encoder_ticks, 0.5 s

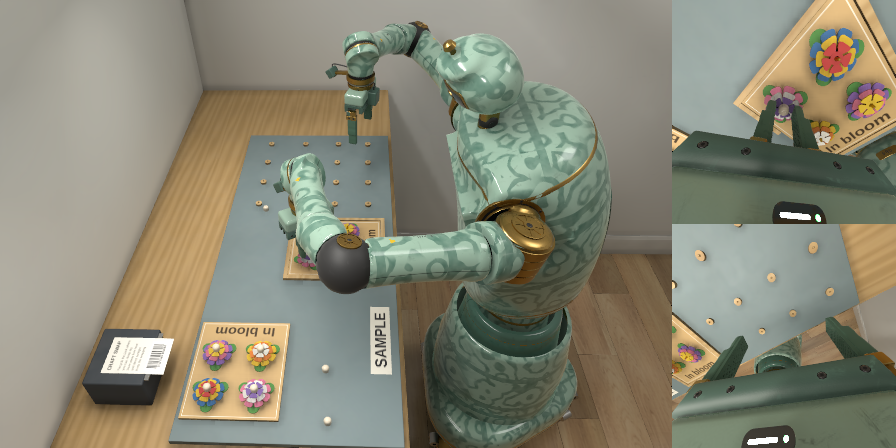R joints 117 72 -76 133 -121 133 34, 405 -295 141, -1 -1 -100, -32 -95 1, 110. L joints 121 23 -102 102 129 -97 47, 519 66 54, 0 0 -100, -87 -50 0, 23. Torso joints 149. Base. Camera 407 907 924, 4 -73 -68, -100 -4 -2
3380,2863,1187,3557,670,3557,2429,110,3426,2311,891,3213,3518,942,2584,23,149,0,0,2048

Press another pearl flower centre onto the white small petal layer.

3380,2863,1187,3557,670,3556,2429,110,3441,2312,894,3211,3538,932,2584,23,149,0,0,2048
